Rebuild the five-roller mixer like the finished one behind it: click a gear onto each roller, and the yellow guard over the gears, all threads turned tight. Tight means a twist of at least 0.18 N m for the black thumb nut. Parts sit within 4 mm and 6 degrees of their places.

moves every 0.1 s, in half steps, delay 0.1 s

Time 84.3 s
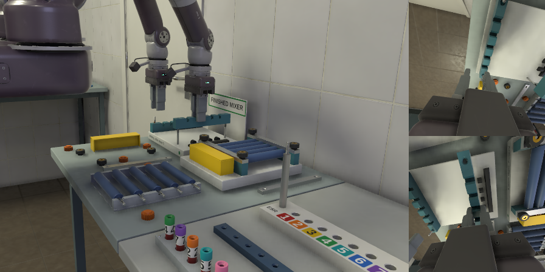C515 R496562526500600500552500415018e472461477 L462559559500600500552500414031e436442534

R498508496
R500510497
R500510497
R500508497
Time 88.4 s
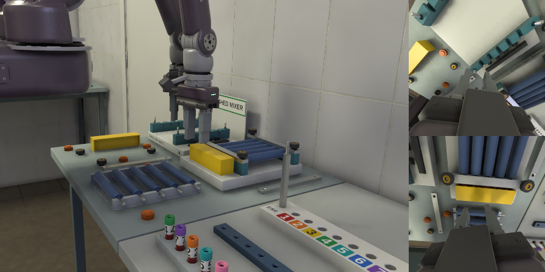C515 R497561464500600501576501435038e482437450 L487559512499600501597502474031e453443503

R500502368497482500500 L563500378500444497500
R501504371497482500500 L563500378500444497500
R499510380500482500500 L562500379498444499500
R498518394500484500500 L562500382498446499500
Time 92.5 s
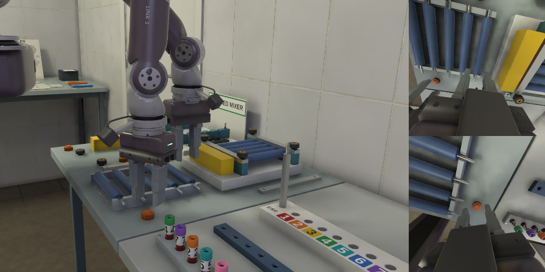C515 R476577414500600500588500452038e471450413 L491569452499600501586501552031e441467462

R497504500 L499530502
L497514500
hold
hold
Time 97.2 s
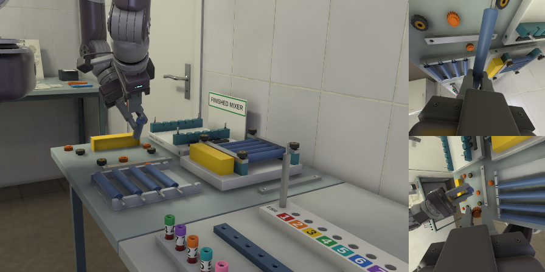C515 R458536466488570571537569438022e465427425 L456554489559571462579460547020e415445510

R490504544 L484476498490504490500
R495512524504502501500 L497482488
L502490491
hold
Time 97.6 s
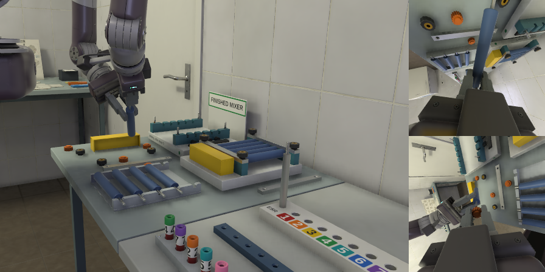C515 R456537475488564576532575442022e465431431 L453550489562564455577458548020e413444512

hold
hold
L498500499501500498500
hold
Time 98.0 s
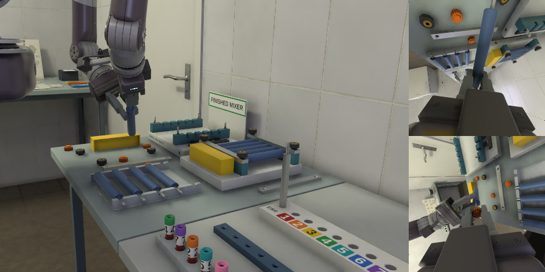C515 R456537475488564576532575442022e465431431 L454550489562564455577458548020e413444512

hold
R500500497
hold
hold
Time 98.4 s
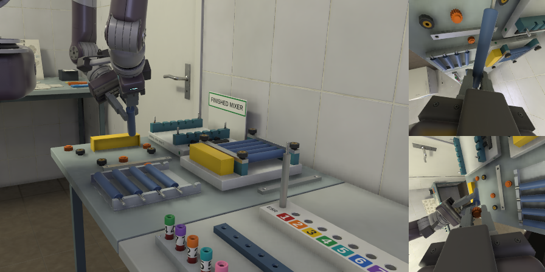C515 R457537475488564576532575442022e465431431 L454550489563564456577458548020e413445512

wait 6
L500498497
hold
hold
hold
R492506511
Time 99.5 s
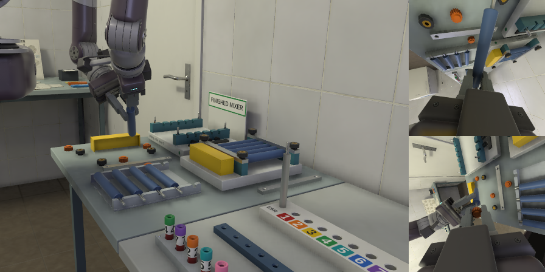C515 R457537475488564576532575442022e465431431 L454550489563564456577458548020e413445512

R489512522500498503500
R492512521
R495510514500500500500
R496508509
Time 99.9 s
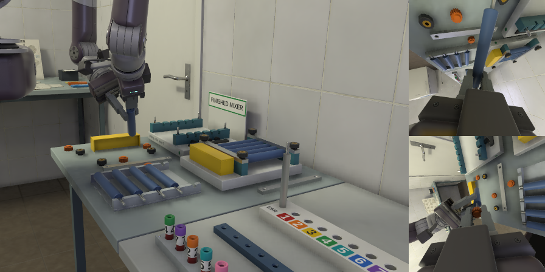C515 R455540479487564576532575442022e465434435 L454550489563564456577458548020e413445512

R497506508
R496504505
hold
hold
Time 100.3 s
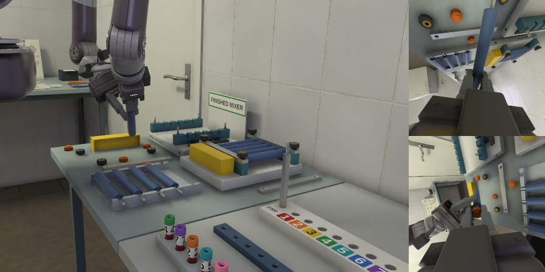C515 R455541480487564576532575442022e464435437 L454550489563564456577458548020e413445512

hold
R497504508
R495510514
R494514518
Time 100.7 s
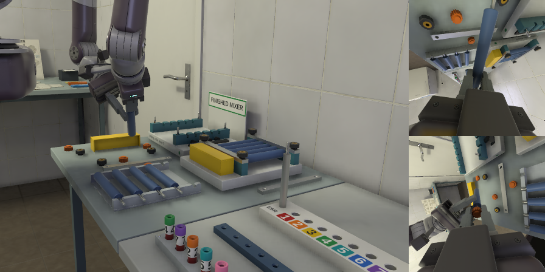C515 R455542481487564576532575442022e464436438 L453550490562565456577458548020e413445512

R495516521
R494514518
R495510514
R495504506
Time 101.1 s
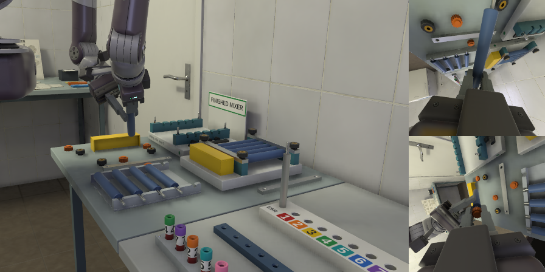C515 R455543482488564576532575442022e464437439 L453551490562565457577458548020e412445512

R497498498
R499492492
R500490490
R499492492
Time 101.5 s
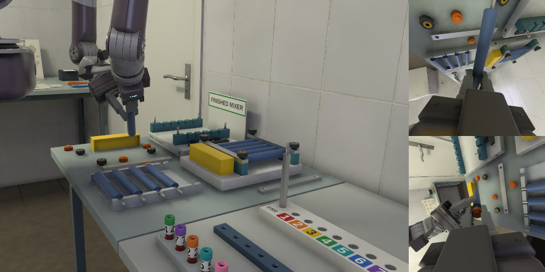C515 R455542480488564576532575442022e464435438 L454550489563564456577458548020e413445512

hold
hold
R497496498502498501514
R498498499
R498498499
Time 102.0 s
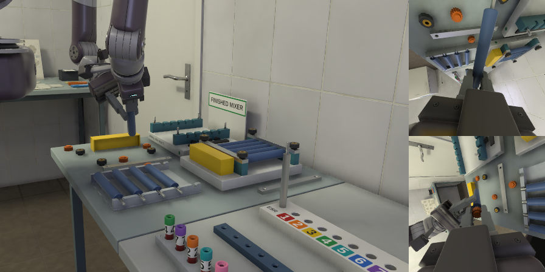C515 R455541480487564576532575442035e464435437 L454550489563564456577458548020e413445512

R498498499500500500500
R497498500
hold
R498500499
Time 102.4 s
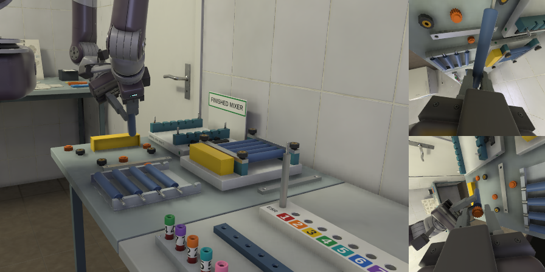C515 R455541481487564576532575442036e464435438 L454550489563564456577458548020e413445512

hold
R501496496 L500500500
R501486486 L502506511
R503482472500498497500 L508512526504498501500
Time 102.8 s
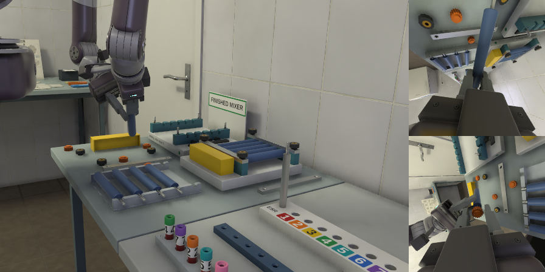C515 R455541480487564576532575442036e464434436 L454550489563564456577458548020e413445513

R503494465496488489500 L531512543514492505500
R505512464488476479500 L557508557522486507500
R509532454482464464500 L577508571530484507500
R512546444475450449500 L590508584534480508500
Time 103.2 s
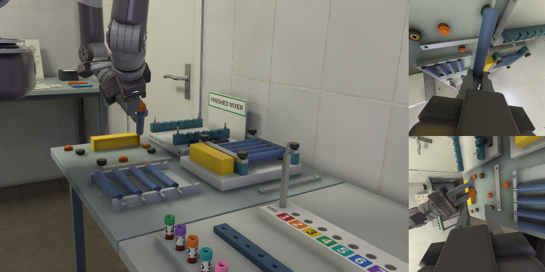C515 R456542473486570570548567443036e465432432 L463553500563571467576455547020e416445511

R512554437470438446500 L597506591537478510500
R514560431468430446494 L595506593538478509500
R515560429467428451500 L594504592538478506500
R511556431466426458500 L591502589536478505500
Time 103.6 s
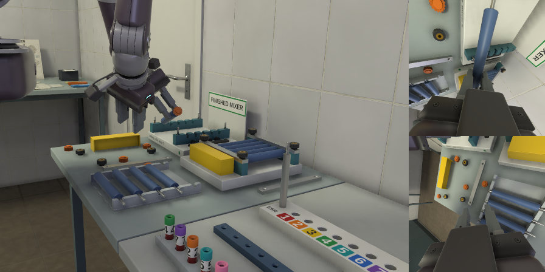C515 R459554459489588547590529467036e466435431 L484556520561579497572447545020e423449507

R508544442471436469500 L574500572531482505500
R507536453475448477500 L557500554525486503500
R506532458477452481500 L547498547522488501500
R506532455476448482500 L542508544519488501500
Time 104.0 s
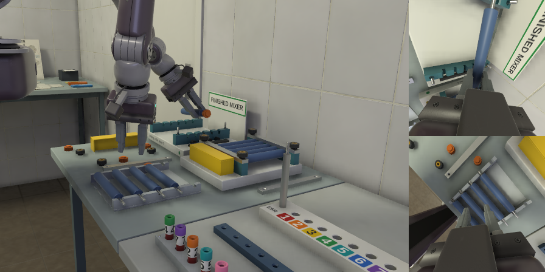C515 R461563448492596526600507504030e466438432 L499557534557580518569441542020e426456505

R510536450472442484500 L539522539517490500500
R510534456473446485500e489518502 L527532527513492500500e500588493
R508524466480460490500 L514536515
R503514480488478493500 L504528505
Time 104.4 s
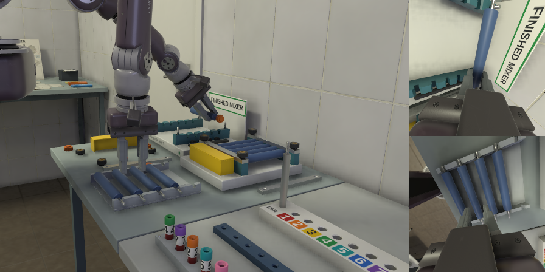C515 R464572437498600504589500546030e462445432 L508563542554577532566437540020e424479502

R499504492495492496500 L497510500503500500500
R497498498498498499500
hold
hold
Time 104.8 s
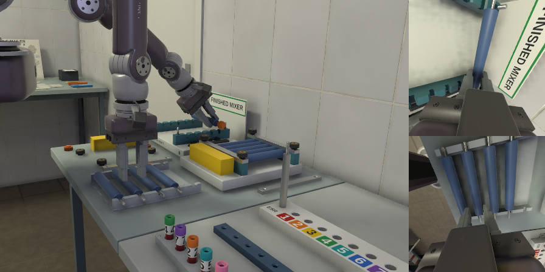C515 R464573435500600500585500552030e458446430 L508565543554577533566436540020e424481502

hold
hold
hold
hold
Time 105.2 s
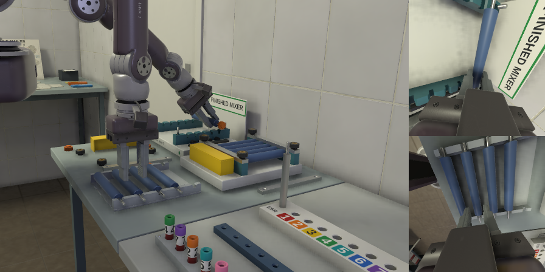C515 R464573436500600500585500552030e458446430 L508566543554577533566436540020e424481502

hold
hold
L497500500
L496502502
L495504504
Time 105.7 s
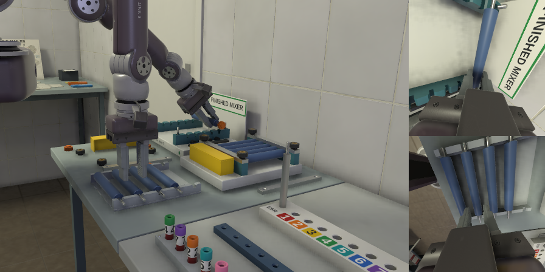C515 R464573436500600500585500552030e458446430 L508566543554577533566436540020e424481502

L494506501
L496508499
L497510498
L498510499
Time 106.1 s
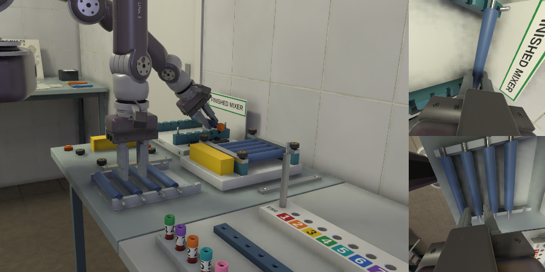C515 R464573436500600500585500552030e458446430 L508567543554577533566436540020e424483502

L498508499
L498508499
L497508498
L497508498
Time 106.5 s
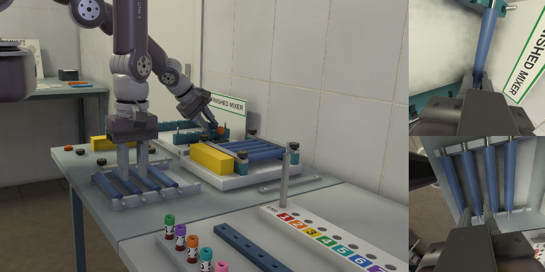C515 R464573436500600500585500552030e458446430 L508570543554577533566436540020e424486502

L498508499
L497506500
hold
L497498498
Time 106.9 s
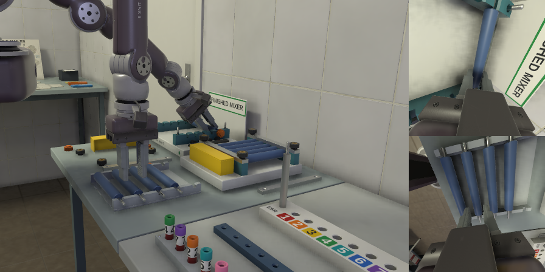C515 R464573436500600500585500552030e458446430 L508572543554577533566436539020e424488502

hold
L498498499500500500510
L498498499500500500509
L497496498
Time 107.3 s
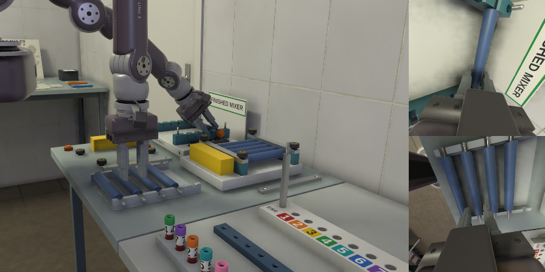C515 R464573436500600500585500552030e458446430 L508572543554577533566436539031e424488502

hold
L497496498
hold
hold
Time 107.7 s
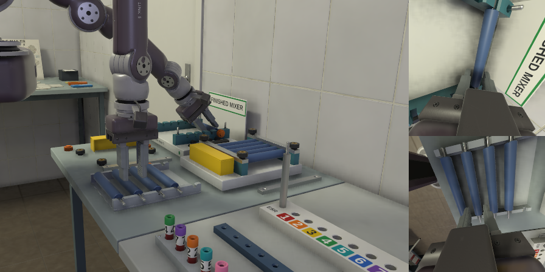C515 R464573436500600500585500552030e458446430 L507572543554577533566436540029e424487502

hold
hold
R483496490500500500503 L489480494
R469492482 L483460490
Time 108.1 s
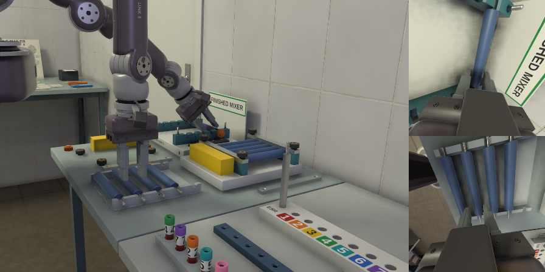C515 R463573435499600500585501552033e457446430 L507571543554577533566436540029e423486501

R461492476 L484438488
R457496474 L485430487499500502508
R471506481 L479446472496502509500
R486516492498500499500 L466470448493504517500
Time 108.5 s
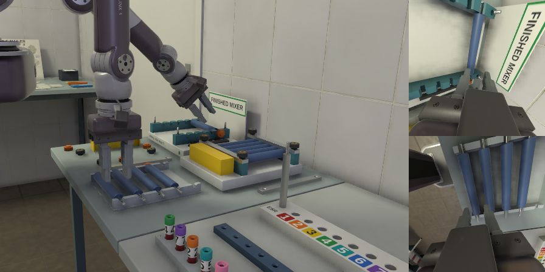C515 R455572430500600501585500552033e450446425 L503558539553578532568438540037e420473499

R495514496 L449490420488506526500
L432500397483508533500
L421504385483508537500
L417504379481508539500
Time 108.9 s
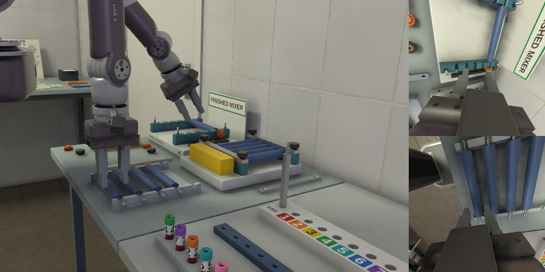C515 R455574430500600500585500552033e447448424 L490557519536591522581458541037e419459492

L417504377480510537500
L417506379478510536500
L424518391479510535500
L434532404482508531500
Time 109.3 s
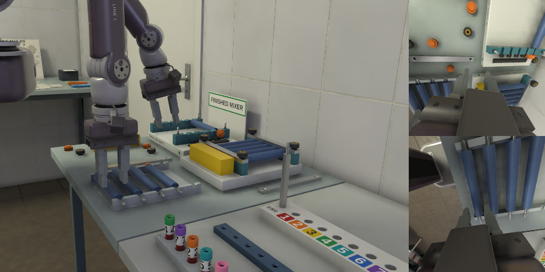C515 R455574430500600500585500552033e447448424 L474559497515598509590483539037e418453486

L451556429486506522500
L468572456491504516500
L481568479
L492548491
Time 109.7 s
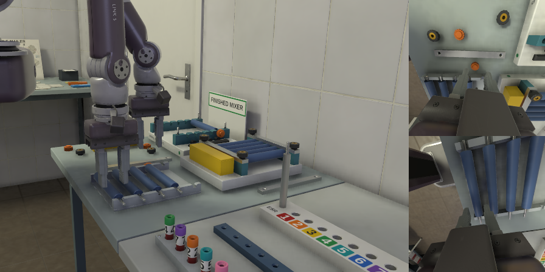C515 R455574430500600500585500552033e447448424 L465571484500600501593500536037e422458481

L495524496
hold
hold
hold
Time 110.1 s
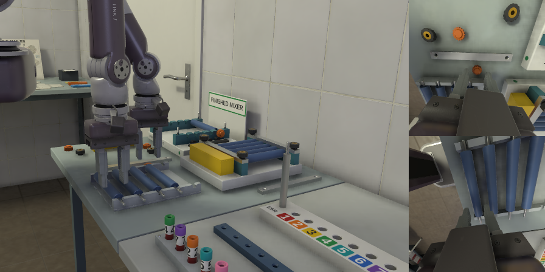C515 R455574430500600500585500552033e447448424 L465576483500600500593500536037e424463481

hold
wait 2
R500504500 L500510500
R500510500 L500520500497500500500
R500520500 L499524502
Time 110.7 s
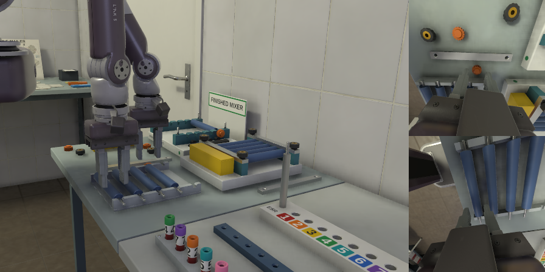C515 R455575430500600500585500552033e448448424 L465577483500600500593500536037e425464481

R500528503 L497524500
R497526500 L498520499
R497518500 L498514499
R498508499 L497508500
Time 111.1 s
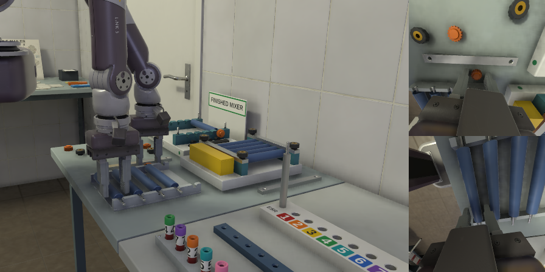C515 R455581430500600500585500552033e448455424 L465583483499600499593501536037e426469481

L497502500
hold
R497498500503500500467 L498498499500500500462
hold
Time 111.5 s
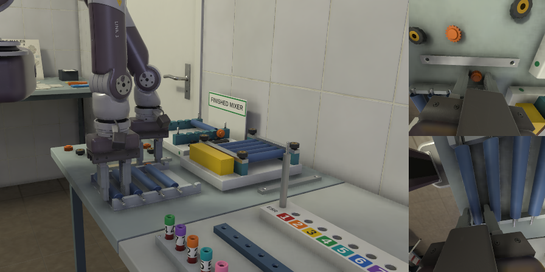C515 R456581430500600500585500552033e449455424 L465584484499600499593501536037e426469481

R498498499500500500500
L497498500
hold
hold
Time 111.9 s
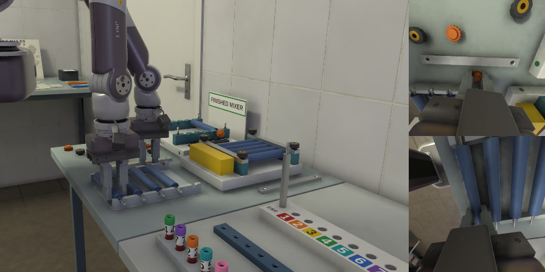C515 R456581430500600500585500552021e449455424 L465584483499600499593501536023e426469481

hold
R497476500 L498478499501502498500
R499452502500502500500 L497456500504504498500
R500436507503514502500 L491438506517512497500
R499434514508530503500 L486428509530522493500
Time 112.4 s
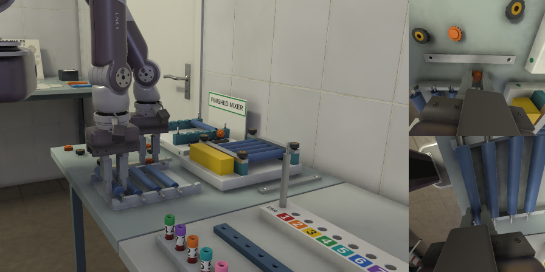C515 R456575430500600501586499550021e451446426 L465578484501600502594499534023e424462480

R505450526514556508500 L478420513536544485500
R510474537522578514500 L468418513535564476500
R510486544524590518500 L464416508513574470500
R509486549523594522500 L461414499488580466500
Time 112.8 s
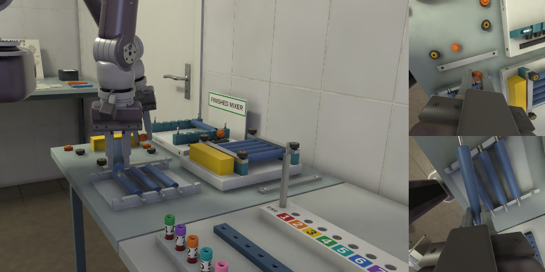C515 R458565437496599514600503506021e464439431 L460561486521596521598479495023e405446476

R509484549524596528500 L461416496474580461500
R512484548523594532500 L464420495469576457500
R514484548524594538500e518504493 L466426492472568454500e496446576
R514482548524592542500e507504488 L471434489474556454500e495474571
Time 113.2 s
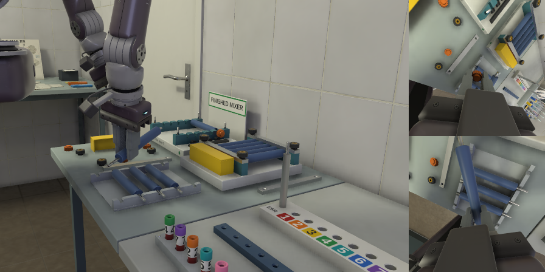C515 R460563446493595531583523449021e469439430 L453545486548587488575452455023e398432486

R512482544520586547500 L485454487480540463500
R511480546521586553500 L495478484486528472500
R511480546520584557500 L510500483493516482500
R514482545520580560500 L517514483496506492500
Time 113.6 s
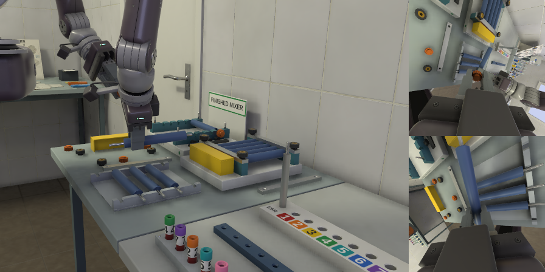C515 R463558458489584554512555417021e474441428 L450535482561566457540427444023e398432498

R514482545518576563500 L511510488
R512480544517572565500 L504502495
R509480539516562559500
R502480534513548550500
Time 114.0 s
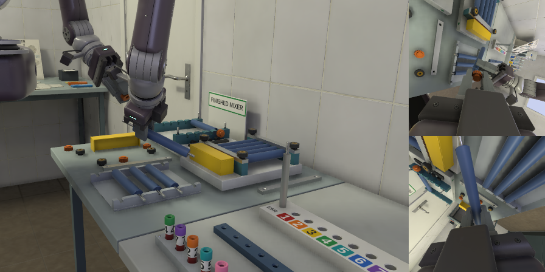C515 R467555467487570570443553437021e478446428 L452537480562565455538426445023e400433497

R491476528507528530500 L497498500
R483476520503512512500
R486484512502506504500
hold
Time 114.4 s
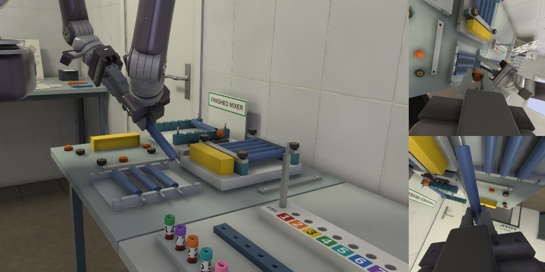C515 R465551473488564576423542452021e476445430 L452537480562565455538426445023e400433497

hold
hold
hold
R497498498
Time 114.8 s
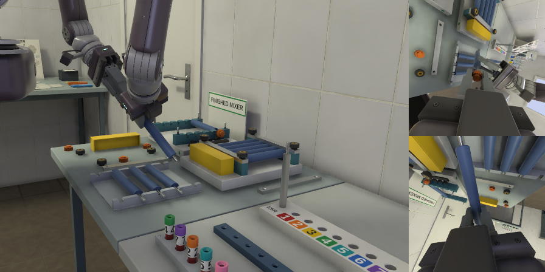C515 R465550473488564576423542453021e476444430 L452537480562565455538426445023e400433497

hold
hold
hold
L506504492
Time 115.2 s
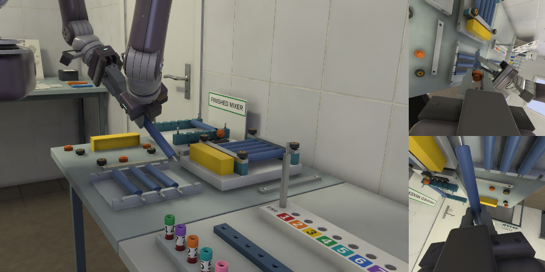C515 R465550473488564576423542453021e476444430 L452537480562565455538426445023e400433497

L512510487
L512512487
L509510492
L508506493
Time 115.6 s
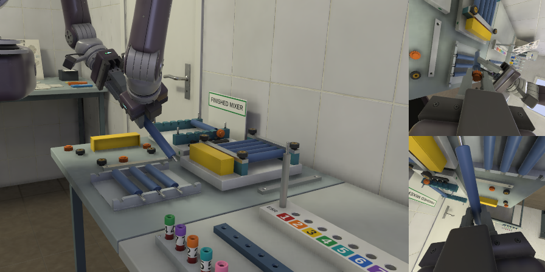C515 R465550473488564576423542452021e476444430 L455539478562565455538426445023e402435496

L505506494
L504504495
hold
hold
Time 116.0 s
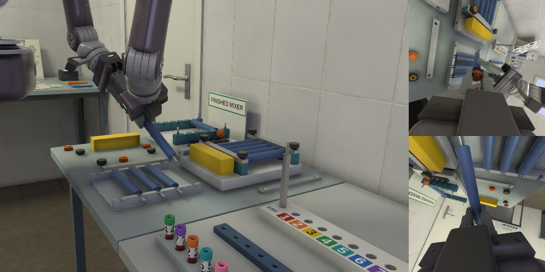C515 R465550473488564576423542453021e476444430 L456541477562565455538426445023e404437496

hold
L504504495
L510510490
L514514488
L515516486
